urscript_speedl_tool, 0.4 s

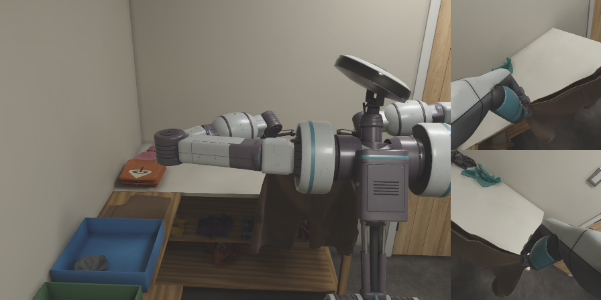R 544 820 1691, 0 100 -7, 5 7 100, 0, tips 21 49 154, 29 68 155, 5 62 154. L 206 826 1703, -1 100 -8, -5 -8 -100, 0, tips 22 -46 154, 31 -63 155, 4 -58 154. Base. Camera 1815, 0 41 91, 100 0 0

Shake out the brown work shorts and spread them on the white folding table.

speedl(in_tool([0.004, 0.026, 0.135, 0.00, 0.00, 0.00]), a=5) # right
rq_move(255) # right
set_thumb([0.000, 0.000, 0.000]) # right
set_index([0.000, 0.000, 0.000]) # right
set_middle([0.000, 0.000, 0.000]) # right
speedl(in_tool([-0.003, -0.030, 0.134, 0.00, 0.00, 0.00]), a=5) # left
rq_move(255) # left
set_thumb([0.000, 0.000, 0.000]) # left
set_index([0.000, 0.000, 0.000]) # left
set_middle([0.000, 0.000, 0.000]) # left
set_base([0.000, 0.000, 0.000])
